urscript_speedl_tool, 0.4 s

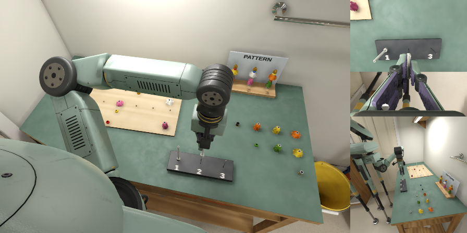R 76 570 303, 0 100 0, 98 0 -22, 5. Base. Camera 738, -2 82 57, 100 2 0

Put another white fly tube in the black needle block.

speedl(in_tool([0.000, 0.000, 0.021, 0.00, 0.00, 0.00]), a=5)
rq_move(255)
set_base([0.000, 0.000, 0.000])
